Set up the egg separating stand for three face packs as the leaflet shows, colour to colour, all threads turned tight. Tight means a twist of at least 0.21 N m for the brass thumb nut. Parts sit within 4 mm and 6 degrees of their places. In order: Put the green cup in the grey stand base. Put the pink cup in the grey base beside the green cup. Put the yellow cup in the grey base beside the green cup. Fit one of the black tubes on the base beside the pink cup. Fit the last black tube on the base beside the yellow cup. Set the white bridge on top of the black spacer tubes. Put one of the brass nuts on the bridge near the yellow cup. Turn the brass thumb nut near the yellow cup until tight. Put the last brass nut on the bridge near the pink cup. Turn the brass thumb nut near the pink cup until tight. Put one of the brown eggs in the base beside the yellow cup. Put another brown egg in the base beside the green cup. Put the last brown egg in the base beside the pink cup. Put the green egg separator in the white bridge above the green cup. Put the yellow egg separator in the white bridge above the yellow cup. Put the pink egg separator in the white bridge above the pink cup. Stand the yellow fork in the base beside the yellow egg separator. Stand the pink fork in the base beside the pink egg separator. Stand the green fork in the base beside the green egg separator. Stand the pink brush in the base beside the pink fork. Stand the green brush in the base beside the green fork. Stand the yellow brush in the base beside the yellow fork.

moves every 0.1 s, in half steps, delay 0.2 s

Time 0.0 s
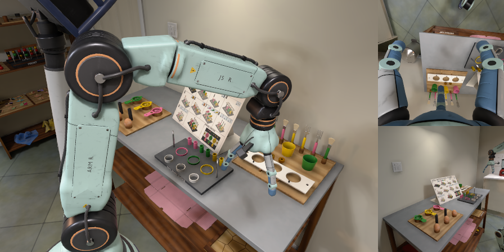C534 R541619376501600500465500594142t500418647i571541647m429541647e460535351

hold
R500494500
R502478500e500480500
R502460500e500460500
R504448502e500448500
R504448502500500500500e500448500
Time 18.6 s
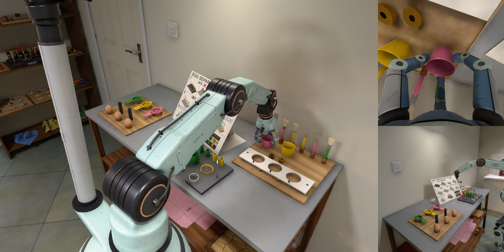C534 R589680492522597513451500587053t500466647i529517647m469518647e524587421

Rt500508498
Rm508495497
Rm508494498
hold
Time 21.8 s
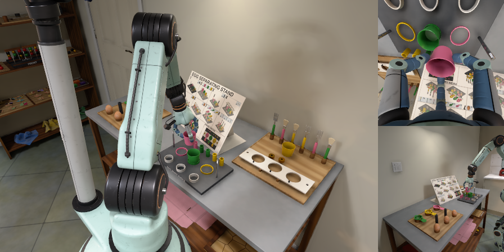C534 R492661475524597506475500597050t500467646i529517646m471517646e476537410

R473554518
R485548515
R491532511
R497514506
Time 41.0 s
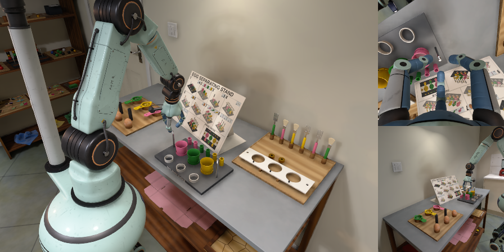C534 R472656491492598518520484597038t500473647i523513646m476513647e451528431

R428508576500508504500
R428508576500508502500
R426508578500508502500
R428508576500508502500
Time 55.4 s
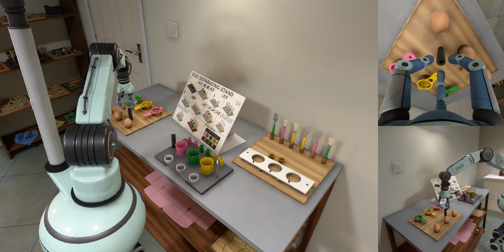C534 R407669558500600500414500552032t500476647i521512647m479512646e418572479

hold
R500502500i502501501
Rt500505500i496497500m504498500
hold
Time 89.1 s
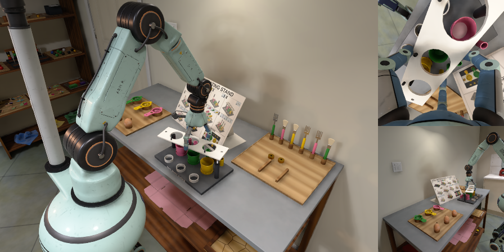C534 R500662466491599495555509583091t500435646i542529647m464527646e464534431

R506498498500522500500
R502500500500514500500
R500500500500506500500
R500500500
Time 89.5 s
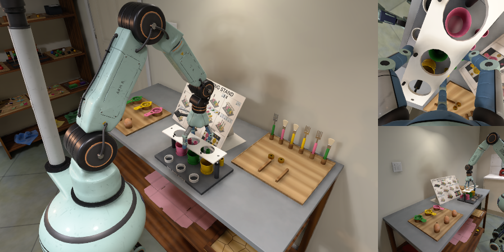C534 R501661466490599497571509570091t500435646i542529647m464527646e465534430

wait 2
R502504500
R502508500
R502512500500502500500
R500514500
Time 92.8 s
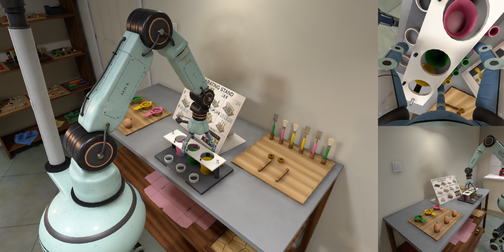C534 R502670466490599496573510568136t500424647i566538647m434538647e469538434

R505468490t500511500i490494500m510494500
R512468481500500498500t500511500i491494500m510495500
R532468471502502496500t500508500i491495500m510495500
R556468467503504494500t500505500i491495500m510495500
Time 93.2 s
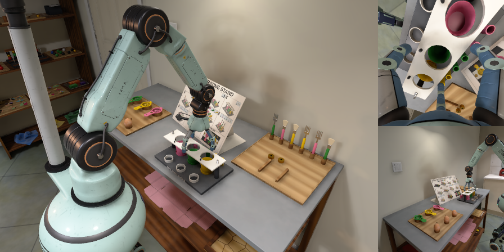C534 R502665465490599496573509568120t500432647i559534647m441534647e467536432

R579472465505506494500t500504500i490495500m510494500
R596478468505508492500t500505500i491495500m510494500
R604482473505508492500t500507500i490494500m510494500
R607486481505508492500t500508500i490494500m510494500
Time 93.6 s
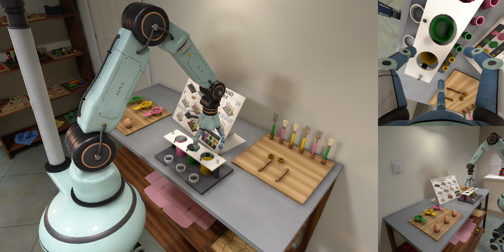C534 R516658458495600500575504566099t500439647i548528647m452528647e468533425

R605494485505508490500t500509500i490494500m510494500
R605502487505506490500t500508500i490494500m510494500
R603516489505506490500t500508500i489494500m511494500
R604528493505508490500t500511500i489494500m511494500
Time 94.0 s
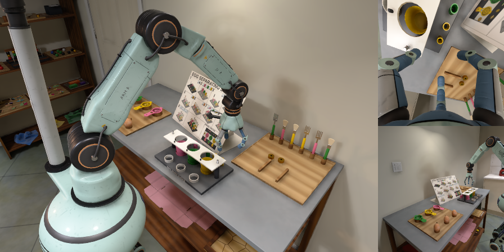C534 R539656454501600504579497561074t500449647i537522647m464521647e477538422

R602538500505508490500t500512500i495497500m505497500
R602542502505506490500t500512500i495497500m504497500
R603542506505506490500t500513500
R601542508505508488500t500503499i493496498m506496498
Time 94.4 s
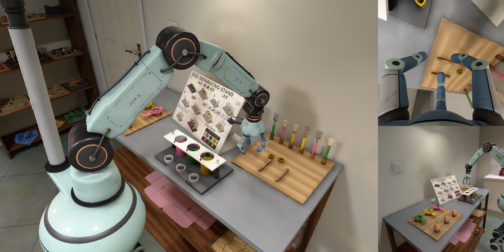C534 R562662453508599508582489557050t500462647i527516647m474515647e489549422

R601542514505508488500t500504500i498499500m501499500
R600542520505506490500t500503500
R590544527505506490500
R575544532503506490500t500502500i501500500m499501500
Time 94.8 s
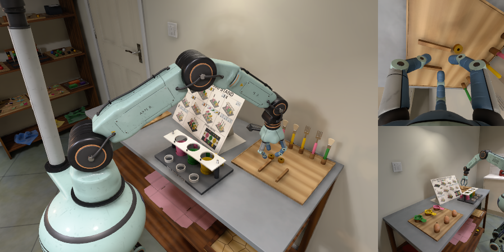C534 R584671455515598510583482552039t500470647i523513646m477513646e501566423

R549534532503504492500
R524522526502502494500
R509510515
hold
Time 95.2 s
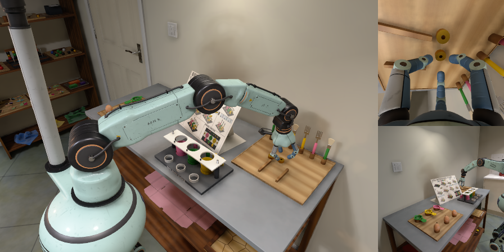C534 R598679461520597512584477549039t500473647i524514647m476514647e509586425

hold
hold
R496512500502500498500
R494524498504500498500
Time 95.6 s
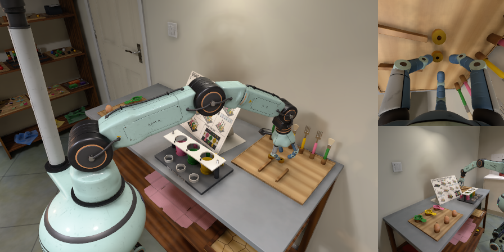C534 R598679462521597512584476549039t500473647i524514647m476514647e509588426

R494528498
R498526498
R500518500
hold
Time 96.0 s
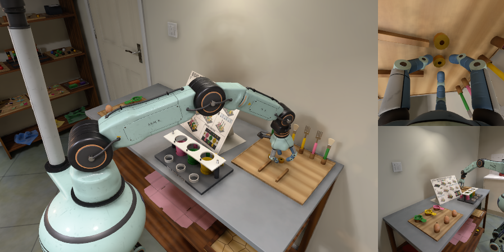C534 R598684462522597513584474548039t500473647i524514647m476514647e509588426

hold
Rt500505500i495498500m504498500
hold
Rt500505500i495497500m504498500
Rt500505500i495497500m504497500
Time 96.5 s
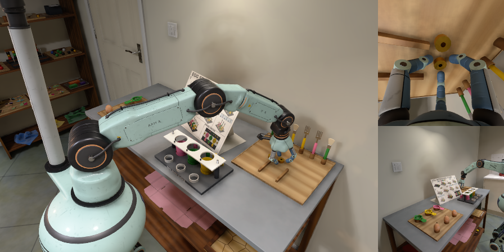C534 R598685462522597513584474548037t500474647i523513647m477513647e509590426

Rt500505500i496497500m504497500
Rt500505500i495497500m504497500
Rt500501499i499499499m502499499
Rt500505497i494496496m507496496
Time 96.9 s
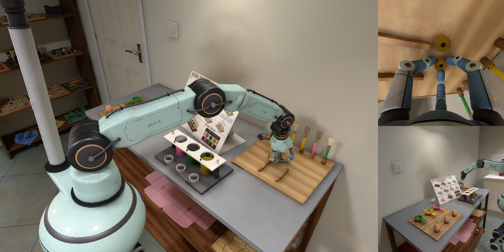C534 R598685462522597513584474548025t500480647i517510647m481511647e509590426

Rt500509496i489493494m512493494
Rt500512495i486492493m514492493
hold
Rt500510496i489494495m511493495
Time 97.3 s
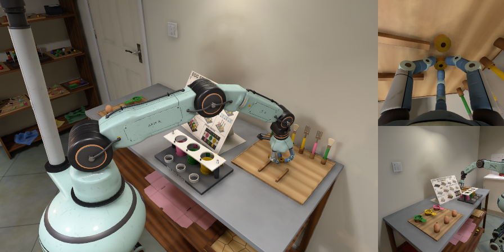C534 R598686462522597513584474548023t500480647i516509646m482510646e509590426

Rt500508497i492495496m509495496
hold
hold
R500488500m509494496
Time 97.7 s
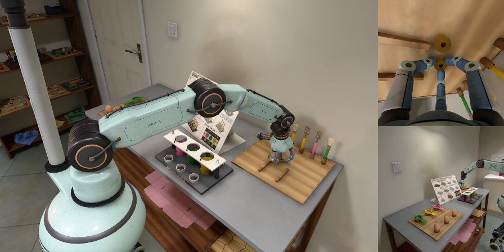C534 R598685462522597513584474548022t500481647i515509646m482510646e509590426

R498476500
R496468498500498500500
R490468497500494500500
R479474494500484500500
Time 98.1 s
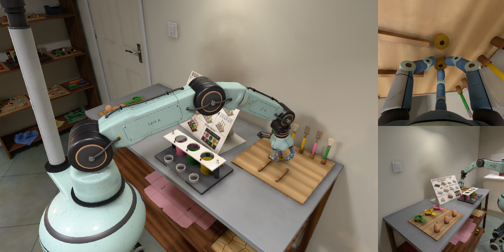C534 R597682462522597514584474548022t500481647i516509646m482510646e509588426

R471476488500474500500
R463478485500468500500
R457478486500466500500
R455478486500464502500t500509496i491494496
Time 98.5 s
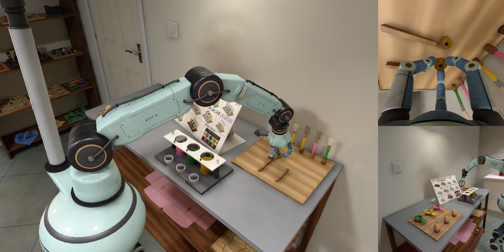C534 R592677461520596517576474560022t500481647i516509646m482510646e507579425

R455476486500464502500t500510495i490494495m511493495
R457478486500464500500t500512495i489493494m512492494
R457478486500464500500t500510496i490493495m511493495
R457478486500464502500t500509496i491494496m509494496
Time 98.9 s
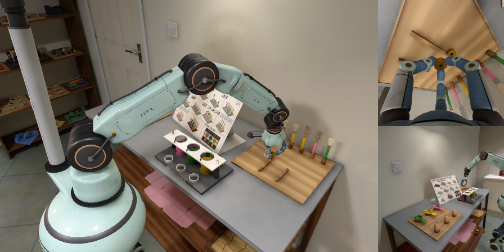C534 R583672457515596521557474578022t500481646i516509646m482510646e503568422

R457480486498464502500t500508496i492494496
R455482486498462502500
R455484486500462502500
R457482486500464500500
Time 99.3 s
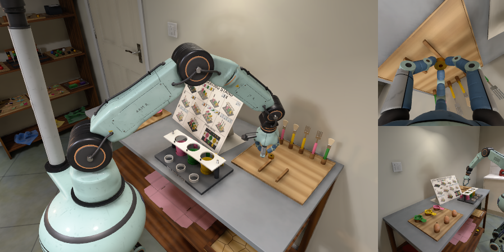C534 R573668454509597524534474590022t500481646i516509646m482510646e499559419

R457482486500464500500
R457484486500464502500
R457486486500464502500
R455488486500464500500
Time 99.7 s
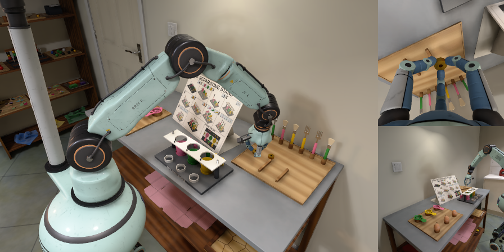C534 R563664451502597526508474596022t500481646i516509646m482510646e495553417

R455490486498464500500
R457490486498464500500
R457490488500464502500
R457488488500464502500
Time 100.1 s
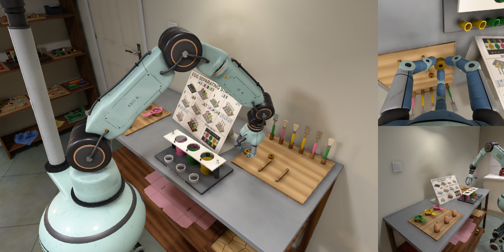C534 R553661448495597525482475595022t500481646i516509646m482510646e491547415

R455490486500464500500
R455488486500464500500
R457490486498464500500
R457490488498464500500
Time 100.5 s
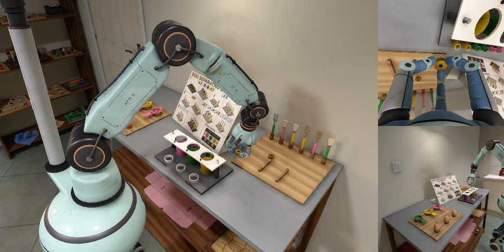C534 R543659445489597523457475587022t500481646i516509646m482510646e487543414

R455490488500464502500
R455490486500464502500
R457492486500464500500
R461496487500466500500
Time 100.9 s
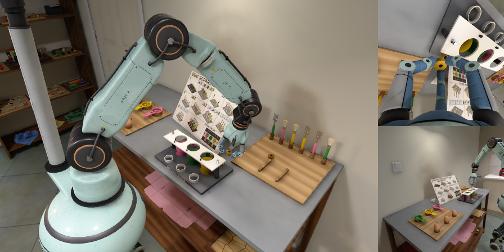C534 R534657442483597518435475572022t500481646i516509646m482510646e482539414

R463500489500470500500
R473502492500478500500
R484502495498488500500
R492502499498494502500
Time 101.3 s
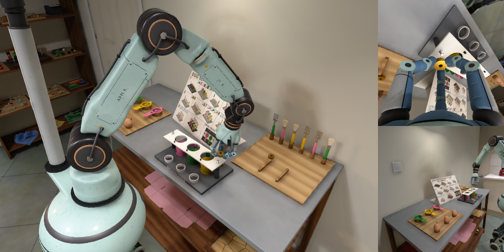C534 R525657439480597514420475555022t500481646i516509646m482510646e478536413

R498500500
hold
hold
R500502498500500496500
